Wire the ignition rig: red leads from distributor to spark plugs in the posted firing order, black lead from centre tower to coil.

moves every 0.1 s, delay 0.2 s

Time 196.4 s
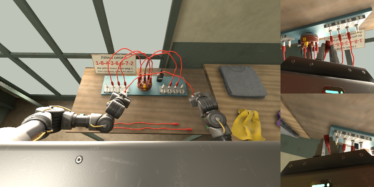C561 R592672347514574566408534481016e599633235 L476663349509560580410470533016e404619290 E500560

R486494518513501516500 L530496516512500484500e518508497
R486494520513500516500 L530497517513501484500e520507499
R486495522512500515500 L530498519512501484500
R488497525510500513500 L527499522510501486500
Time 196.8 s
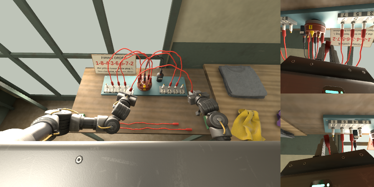C561 R587670354501562578402516488016e594635233 L487661355519543588405486527016e410622288 E500560

R489499528507500510500 L523501526507501490500
R491501530504500506500 L517503529504501494500
R494504531502500503500 L513504530
R496506528 L508506527
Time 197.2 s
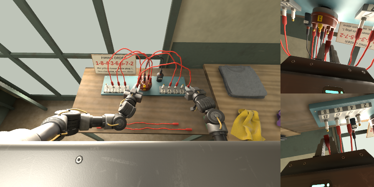C561 R582669364491551585401501489016e590636239 L497661364526527593404499528016e419624288 E500560

R497507522 L505507521500500500500e513496509
R498506514 L503506513
R499505507 L502505507
hold
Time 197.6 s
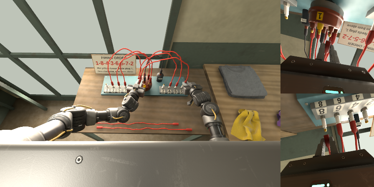C561 R581671374490550586401500489016e588636249 L501664374527526593404500528016e426623291 E500560

hold
L500500500
L500500500
hold
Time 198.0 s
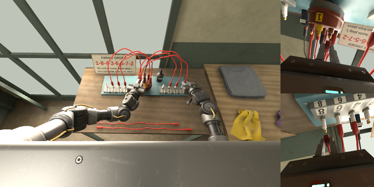C561 R581672376491550586401500489016e587636252 L501665375527526593404500528016e427623292 E500560

R500501500 L500500500
R500503500 L500502500
R500505500 L500505500
R500507499 L500507499
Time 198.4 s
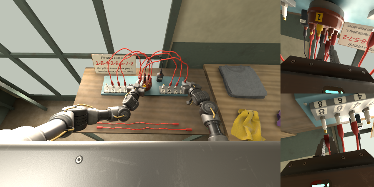C561 R581673376491550586401500489016e587636251 L501665375527526593404500528016e427623292 E500560

R500508499 L500508499
R500507499 L500507500
R500505500 L499505500
L500504500
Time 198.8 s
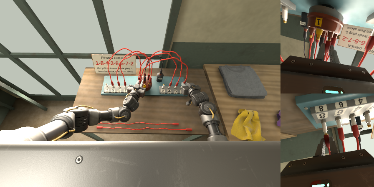C561 R581675375491550586401500489016e587636252 L501668375527526593404500528016e429623291 E500560

hold
hold
R500504500 L500504501
R501510500 L500510500
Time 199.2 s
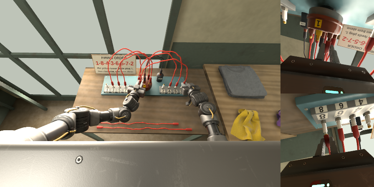C561 R581676376491550586401500489016e587636252 L501668375527525593404500528016e430624291 E500560

R501517500 L500516500
R501522500 L500521500
R501525500498500499500 L500524500
R501526501 L500523500497500502500
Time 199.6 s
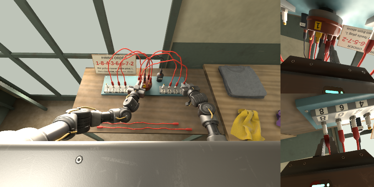C561 R581677376490549587401500489016e587636253 L501670376527524593404500528016e432624291 E500560

hold
hold
hold
L500521500
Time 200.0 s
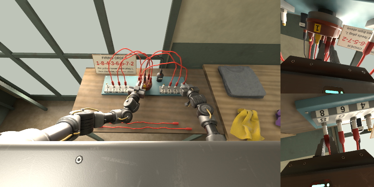C560 R582678378491545589401501489016e587636256 L502671378527520594404500527016e436625292 E500560

hold
hold
hold
R500510501 L500510500
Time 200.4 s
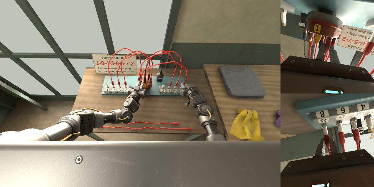C560 R582679378491545589401501489016e587636256 L502671378527520594404500527016e436625291 E500560

R500500501 L500501500e484495507
R500498501 L500499500
L500498500
hold
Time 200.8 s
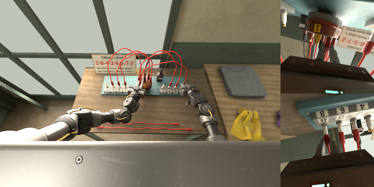C561 R581678375491550586401501489016e586636252 L501671375526524593404500527016e432625289 E500560

hold
hold
R501498500501500500510 L500498500500500500510
R501498500501500500508 L500498499500500500508
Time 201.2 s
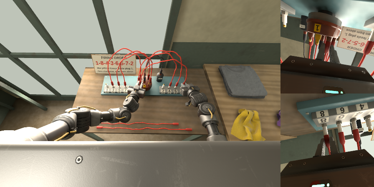C561 R581678375491551586401500489016e586636252 L501671375527526593404499528016e430624290 E500560

hold
hold
R500500497 L499501499
R500498494 L498500494
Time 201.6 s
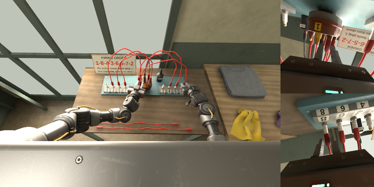C561 R581678376491550586401501489024e587636252 L501670375527526593404499528024e430624291 E500560

R501494487 L496497487
R502490479 L493494477
R503489472500499499500 L490493472500501501500
R502492471499498498500 L488494470499502504500
